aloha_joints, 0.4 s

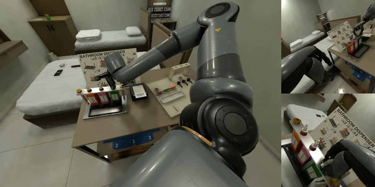R joints 109 79 -118 131 54 -54 92, 558 -174 167, -1 0 -100, 100 -7 -1, 27, tips 16 25 123, 25 68 125, 6 68 124, -14 42 56. L joints 62 74 -33 69 121 -86 -28, 617 356 304, -16 -30 -94, -68 72 -12, 12, tips 17 -26 124, 25 -67 125, 6 -44 75, -13 -40 66. Torso joints 612. Base. Head -38 48. Camera 112 -48 565, 53 -41 -74, -62 -79 0
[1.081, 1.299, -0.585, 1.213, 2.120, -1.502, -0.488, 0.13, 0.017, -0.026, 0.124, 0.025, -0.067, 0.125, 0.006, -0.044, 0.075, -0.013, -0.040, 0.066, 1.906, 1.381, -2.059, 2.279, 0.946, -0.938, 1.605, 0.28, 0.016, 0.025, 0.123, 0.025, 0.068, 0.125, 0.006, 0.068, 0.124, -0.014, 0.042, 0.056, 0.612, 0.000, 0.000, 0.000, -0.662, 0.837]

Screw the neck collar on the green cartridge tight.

[1.083, 1.298, -0.585, 1.212, 2.119, -1.503, -0.488, 0.13, 0.017, -0.026, 0.124, 0.026, -0.066, 0.125, 0.006, -0.043, 0.075, -0.013, -0.040, 0.066, 1.917, 1.084, -1.950, 2.130, 1.283, -1.466, 2.331, 0.12, 0.018, 0.042, 0.119, 0.024, 0.059, 0.122, 0.006, 0.061, 0.121, -0.013, 0.042, 0.057, 0.611, 0.000, 0.000, 0.000, -0.662, 0.837]
